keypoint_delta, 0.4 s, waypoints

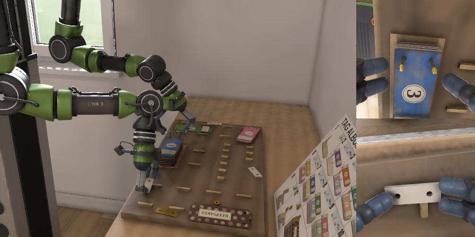R -80 552 872, 5 98 21, 18 -21 96, 45, tips 0 -31 130, 12 31 131, -12 30 131. L -10 502 1123, 2 100 -1, 98 -2 -20, 54, tips 0 36 133, 12 -35 135, -12 -35 135. Base. Camera 583, 0 37 93, 100 -1 0

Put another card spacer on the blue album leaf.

R499501500505496515499503486t500508497i500495498m500494498 L512449576490501532507500469t500494498i500504499m500504499 B500500500
